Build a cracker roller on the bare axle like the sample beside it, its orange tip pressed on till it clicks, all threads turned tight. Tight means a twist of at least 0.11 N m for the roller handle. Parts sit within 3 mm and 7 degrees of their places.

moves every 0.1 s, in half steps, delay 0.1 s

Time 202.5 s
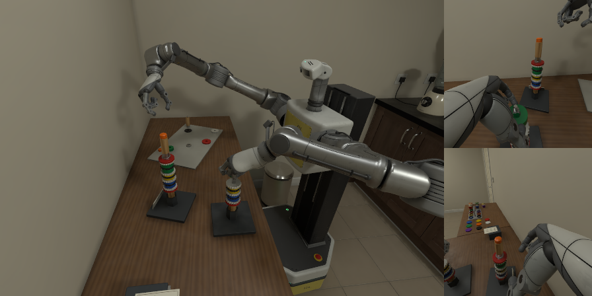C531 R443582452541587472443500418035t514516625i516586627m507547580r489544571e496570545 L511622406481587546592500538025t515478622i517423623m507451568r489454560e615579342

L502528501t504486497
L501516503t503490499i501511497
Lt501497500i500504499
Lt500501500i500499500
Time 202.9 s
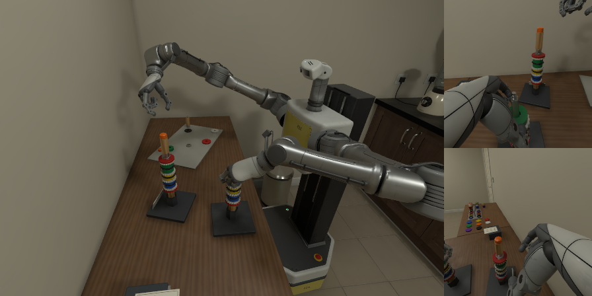C531 R443582452541587472443500418035t514516625i516586627m507547580r489544571e496570545 L511628406481587546592500538026t515478622i517423624m507451568r489454560e615580341

hold
hold
Lt500501500i500499500
Lt500503501i500497500
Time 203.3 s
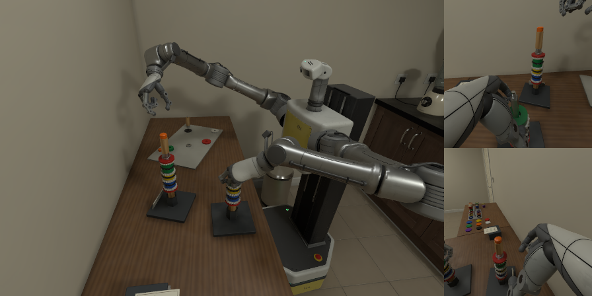C531 R443582452541587472443500418035t514516625i516586627m507547580r489544571e496570545 L511628406481587546592500538028t515480622i517421624m507451568r489454560e615580342

Lt499504502i500496499
Li499496500m500500501r500500501
Lt500501500i499498501m500501506r500502505
Lt500499499m500502508r500503507
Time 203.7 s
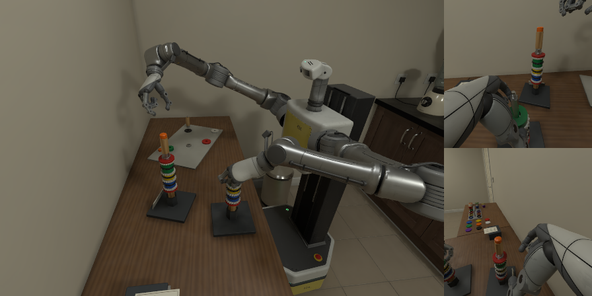C531 R443582452541587472443500418035t514516625i516586627m507547580r489544571e496570545 L511628406481587546592500538033t514483624i516416624m507452572r489455563e615580342

Lm500502508r500502507
Lm500501506r500501506
Lm500500504r500500504
hold
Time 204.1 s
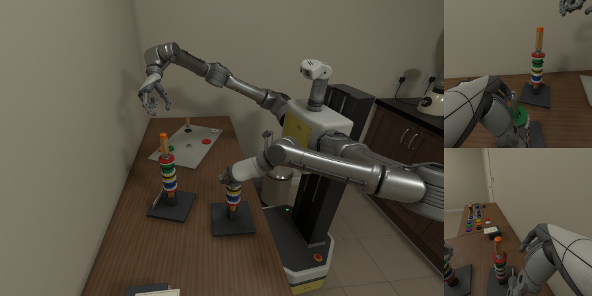C531 R443582452541587472443500418035t514516625i516586627m507547580r489544571e496570545 L511628406481587546592500538032t514482623i516416624m507453579r489457571e615580342

hold
Re492516489
Re486532488
Re483538485
Re486538484
